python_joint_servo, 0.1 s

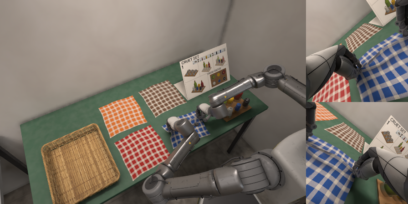R joints 81 21 -90 93 -141 74 -82, 575 83 63, 5 1 -100, 100 7 5, 0, tips 18 48 133, 25 61 135, 7 59 135, -12 55 132. L joints 20 55 -46 126 15 -75 69, 554 281 63, 3 0 -100, -100 -8 -3, 0, tips 18 -46 132, 25 -61 135, 7 -61 134, -11 -57 131. Torso joints 763. Base. Camera -28 629 1165, 59 -21 -78, -36 -93 -1
right.servo_j([1.413, 0.363, -1.576, 1.630, -2.458, 1.284, -1.425])
right.gripper.move(0.000)
right.move_thumb(0.018, 0.048, 0.133)
right.move_index(0.025, 0.061, 0.135)
right.move_middle(0.007, 0.059, 0.135)
right.move_ring(-0.012, 0.055, 0.132)
left.servo_j([0.341, 0.966, -0.809, 2.191, 0.257, -1.315, 1.205])
left.gripper.move(0.000)
left.move_thumb(0.018, -0.046, 0.132)
left.move_index(0.025, -0.061, 0.135)
left.move_middle(0.007, -0.061, 0.134)
left.move_ring(-0.011, -0.057, 0.131)
torso.move(0.763)
base.move(0.000, 0.000, 0.000)

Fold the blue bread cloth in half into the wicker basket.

right.servo_j([1.427, 0.373, -1.570, 1.641, -2.442, 1.285, -1.436])
right.move_thumb(0.019, 0.060, 0.128)
right.move_index(0.023, 0.052, 0.132)
right.move_middle(0.006, 0.054, 0.133)
left.servo_j([0.351, 0.975, -0.799, 2.209, 0.277, -1.333, 1.204])
left.move_thumb(0.018, -0.056, 0.128)
left.move_index(0.024, -0.053, 0.132)
left.move_middle(0.007, -0.059, 0.133)
left.move_ring(-0.011, -0.058, 0.131)
